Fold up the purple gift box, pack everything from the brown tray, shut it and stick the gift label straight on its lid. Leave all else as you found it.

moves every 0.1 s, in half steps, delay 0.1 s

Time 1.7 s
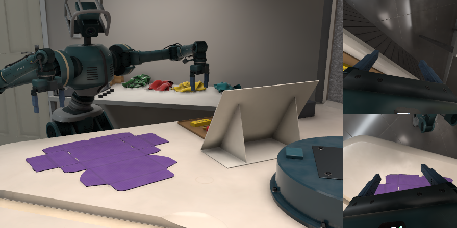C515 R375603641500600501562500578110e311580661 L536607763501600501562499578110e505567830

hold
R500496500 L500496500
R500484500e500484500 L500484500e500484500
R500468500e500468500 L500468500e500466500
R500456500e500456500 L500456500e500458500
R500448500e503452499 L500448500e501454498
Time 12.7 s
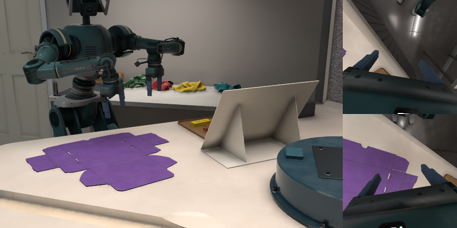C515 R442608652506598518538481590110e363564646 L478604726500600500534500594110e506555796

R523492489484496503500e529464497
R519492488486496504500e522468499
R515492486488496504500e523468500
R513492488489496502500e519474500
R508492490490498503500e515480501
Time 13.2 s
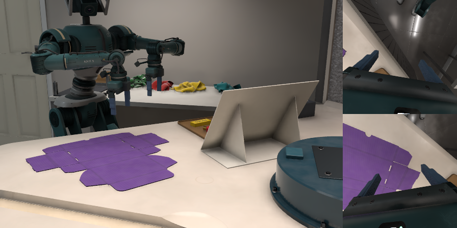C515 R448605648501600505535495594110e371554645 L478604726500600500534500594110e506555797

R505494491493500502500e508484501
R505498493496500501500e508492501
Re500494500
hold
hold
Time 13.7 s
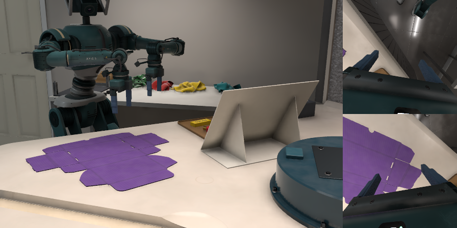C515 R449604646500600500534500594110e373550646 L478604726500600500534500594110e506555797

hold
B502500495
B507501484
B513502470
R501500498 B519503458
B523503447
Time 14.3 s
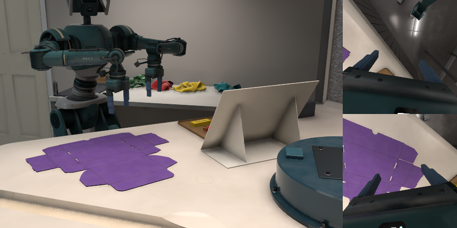C515 R445604642500600500539500592110e369550645 L478604721500600500539500592110e509555789

B527503438
B530503432
B532503427
B532503425
B532503426
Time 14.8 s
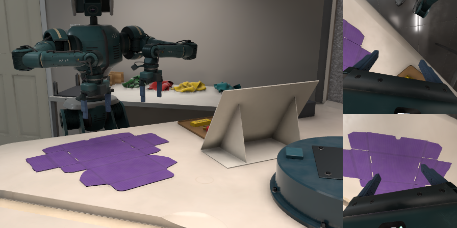C515 R424604623500600500559500580110e351550643 L475604691500600500559500580110e521555750

B531503430
B528503435
B525502443
B521502453
B515502464
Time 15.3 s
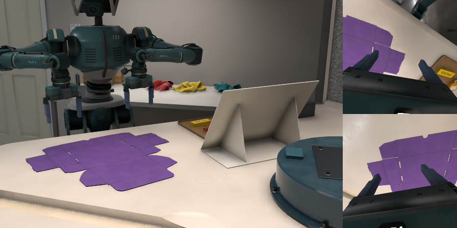C515 R397604608500600500578499563110e332550646 L463604661500600500578500563110e524555706

R500500500499500502500 B509502477
B504501490
hold
hold
R508514465490500492460 L502518507500500500460 B500500500
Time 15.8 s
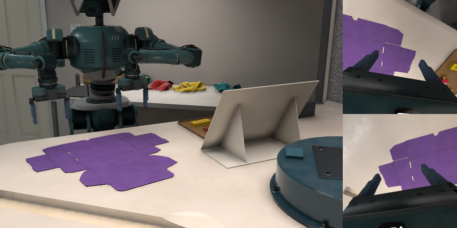C515 R388604605500600500583500556110e327550648 L459604653500600500583500556110e522555694

R516528429479500486460 L504536512500500500460
R519534416476502485460 L505544515500500500460
R522532414476502483460 L505542515500500500460
R519532416474500483460 L503544516500502500460
R519532416474500484460 L502544513500502500460
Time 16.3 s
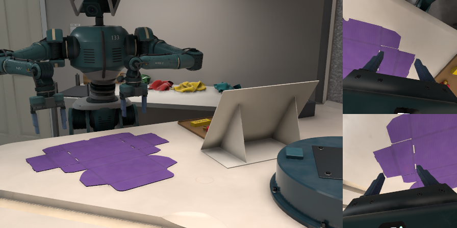C515 R392611588511598485583500556082e330555647 L460613656500600500583500556080e524559696

R520530414474502484460e525520494 L504544512500500500460
R521532416474500483460e530522492 L505544510500500500460
R517538421476500485460e531528496 L504544508500500500460
R514548429479502486460 L501544504500500500460
R512562449488502492463 L501544503500500500465
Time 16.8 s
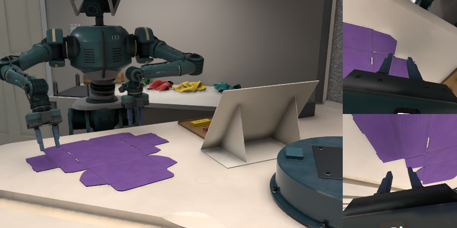C515 R398620566525590463583500556037e338561645 L460625659500600500583500556035e525565699

R507572473 L500542500
R503554491 L501534498
R501530503 L498522493
R503512516 L495510483
R503504527 L496504475498502499500
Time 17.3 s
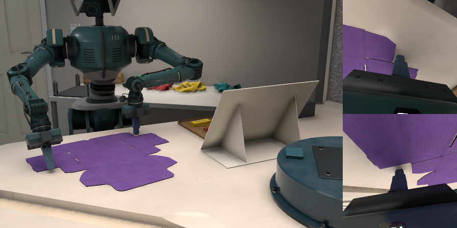C515 R400634560528587459583500555000e345570646 L460635658500600501583500556000e523570699

R500502530509504505500 L509504480498506499500
R493504532519510513500 L524504493500510500500e516486510
R494504542524514515500 L539504503500514500500e526486522
R491504550525518513500 L548502508500518500500
R489504555525520513500 L550502509500520500500
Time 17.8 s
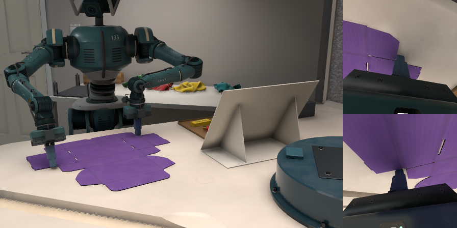C515 R399635568519592467587500550000e344568645 L464635656500600500587500549000e525568700

R488504559528520512500e499486497 L550504509500520500500
R490504560528520510500 L549502506500520500500
R493504557526518509500 L545502505500518500500
R495504549526514509500 L539502503501516498500
R495502539527512507500 L531502502501512498500
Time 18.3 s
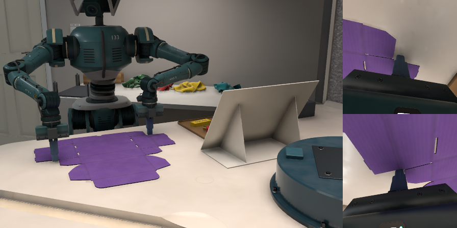C515 R396635584504599488595500532000e343565645 L476635658499600500595501532000e532566708

R495494515518508504500 L521494507500506500500
R496482494504500499540 L516482510
R510460497496478494540 L512460483
R526446509491458488540 L517448451
R546460520490446481540 L523466423
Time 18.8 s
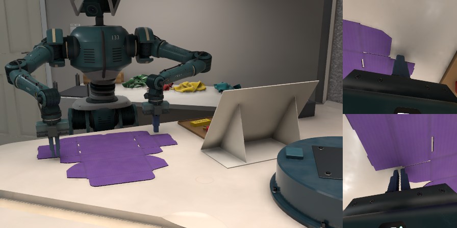C515 R396629589503600498593498537015e343563644 L483629656500600500596500527000e534562710

R558482527488440479540e480498503 L529490406e470492453
R565494531488438479540e489504502 L531502401e464494451
R567496532488436479532e495510502 L533504401e458498451
R567498534488436479500 L532506403e451502447
R566498536486436478500 L530510402e441502443
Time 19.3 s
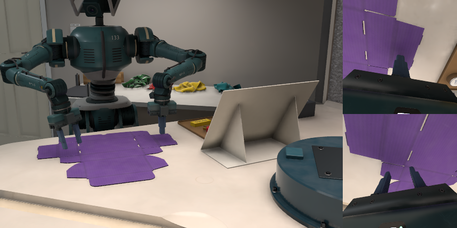C515 R411625596523597496561489579056e340563645 L490627634500600501596500527000e527561699

R566498536486436478500 L527524410
R566496536488436479500 L525540424
R565500538488436479500 L516542455
R562506534488440481500 L505534485
R563528533489450483500 L501518498
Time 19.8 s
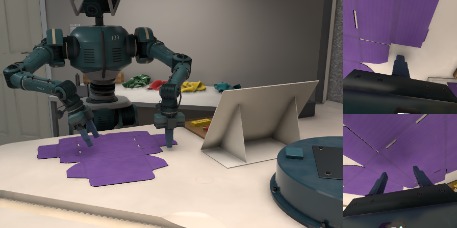C515 R429625606542590505503493600070e344568646 L497634613500600501596500527000e510564686

R559546525492462487500 L500510500
R538554513496480492500
R516544503499494497500
R504526499
hold
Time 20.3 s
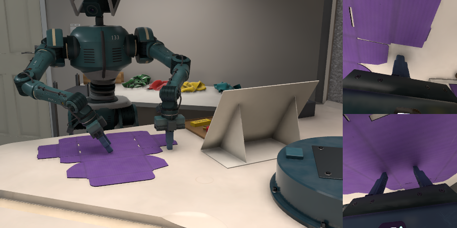C515 R441634611549586513473501596070e353576647 L497635613500600500596500527000e509565686

hold
hold
hold
L481506500499496502500
L465502498499494502500
L461502495502496501500
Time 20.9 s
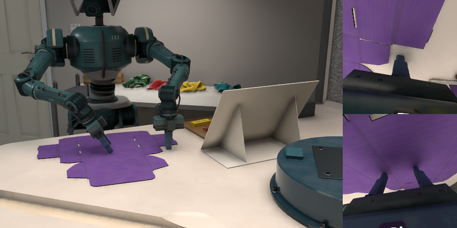C515 R441634611549586513473500596070e353576647 L495635613500600499596500529000e509565686

L475502491
L487498493
L489494494499500502500
L487488493
L486480493
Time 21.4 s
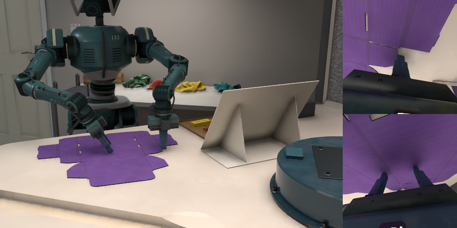C515 R441634611549586513473500596070e353576647 L491634612501600500595499530000e507565684

L483474494
L479468493
L475466491
L474466491
L470470489
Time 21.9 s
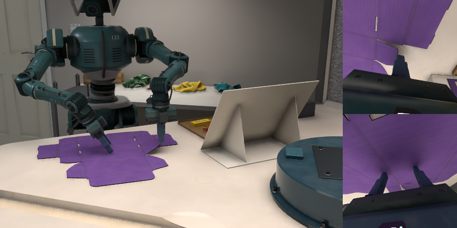C515 R441634611549586513473500596070e353576647 L489625612501600500595499531000e507561684

L468476489
L462490487e479490486
L457504485e473494486
Re503500499 L451516483
L457514483499500502500
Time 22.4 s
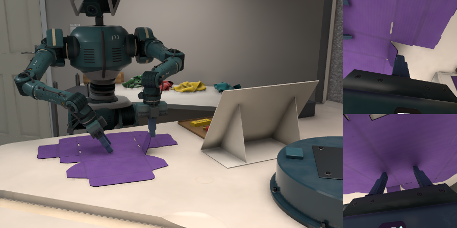C515 R441634611549586513473500596070e353576647 L479621609501600500595499530000e503558681

L457510485497500508500
L453512483495500515500
L455524484493500519500
L459536484493500519500
L469548487496500518500
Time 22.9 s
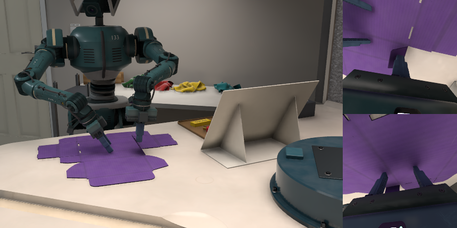C515 R441634611549586513473500596070e353575646 L467625605489599496595511530000e496561678

L480550491495500515500
L491532495497500509500
L499512497
hold
L501496498
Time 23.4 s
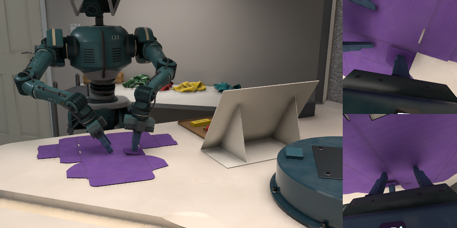C515 R441634611549586513473500596070e353575646 L463633604480598494593521529000e494567679

L499460502
L498424512500502500500
L497426539498510499500e564466518
L493450568499522497500e574474530
L492476584499540496500e568488536
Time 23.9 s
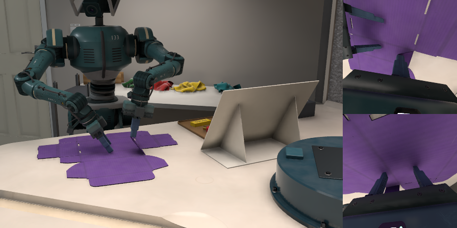C515 R441634611549586513473500596070e353575646 L462619610481598493595520524000e502562681

L490492588498556493500e554498534
L492500588499562491500e544498530
L491500586499562491500e536496525
L483502585498564493500e530498523
L473508582496564492500e520496515
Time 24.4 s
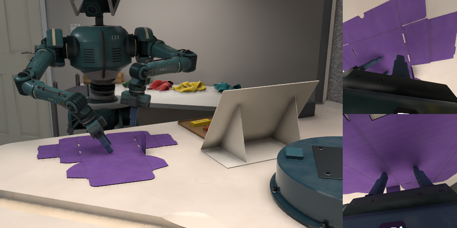C515 R441634611549586513473500596070e353575646 L459616634486599499595513473000e517560690

L465514577497564490500
L458518570497564490500
L451520568498564493500
L448522564498562493500
L448524562497562490500
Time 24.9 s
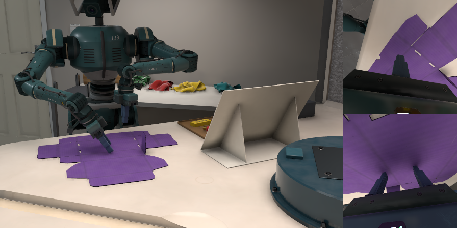C515 R441634611549586513473500596070e353575646 L446620656495600501559503419000e517561690

L452530559496558492500
L460552547499540496500
L472570532501520498500e474530491
L486560516500508500500
L496538505500502500500
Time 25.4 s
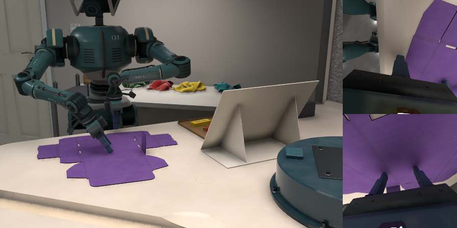C515 R441634611549586513473500596070e353575646 L437632667500600500530500405000e510566686

L500520500
hold
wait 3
L506506489
L511502481
L514502473
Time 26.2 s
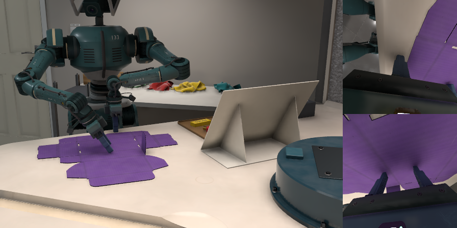C515 R441634611549586513473501596070e353575646 L437635668500600500529500404000e509567686

L508502477
L505498485
L504492489
L505484487
L503476486
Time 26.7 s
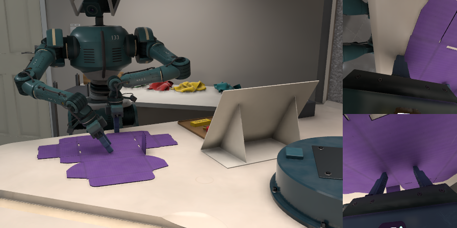C515 R441634611549586513473501596070e353575646 L439634664500600501530501405000e510567687

L503470484
L505466480
L507464475
L507464468
L508466465
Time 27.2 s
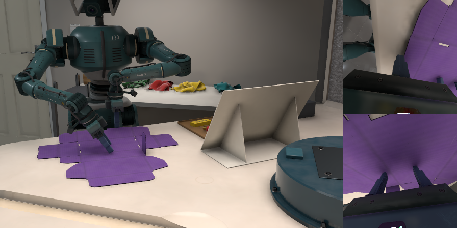C515 R441634611549586513474501596069e353575646 L440627662500600501530501404000e511563686

L509470461
L511482457
L512496453
L513506450
L515516444
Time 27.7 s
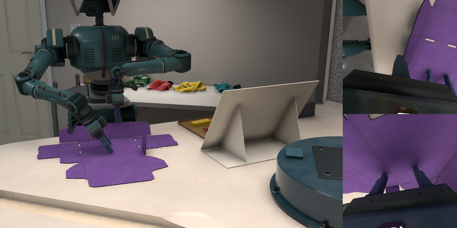C515 R441634611549586513474501596069e353575646 L442620655500600502529501404000e510559685

L521528433
L521526433
L521536441e486508493
L517550453
L512538472
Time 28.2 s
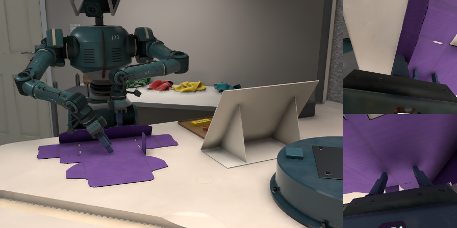C515 R441634611549586513473501596069e353575646 L446625640500600500530500405000e507561683

hold
hold
hold
hold
L506516494500498500500
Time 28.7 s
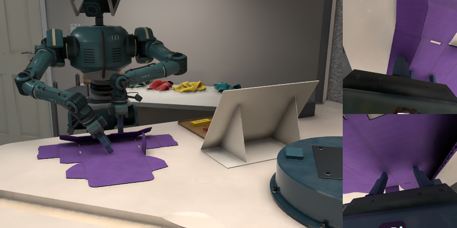C515 R441634611549586513473501596069e353575646 L447627638500600500530500404000e506562683

hold
hold
hold
hold
hold
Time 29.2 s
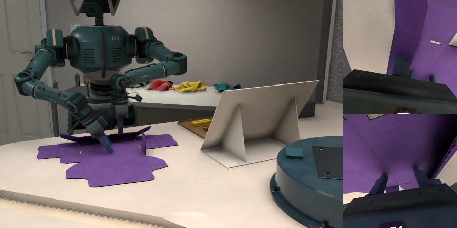C515 R441634611549586513473501596069e353575646 L447628637500600500530500405000e506562683

hold
L506514496
hold
hold
hold
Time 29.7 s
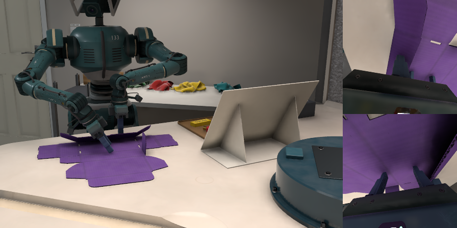C515 R441634611549586513473501596069e353575646 L447628637500600500530500405000e506562683

hold
hold
hold
hold
hold
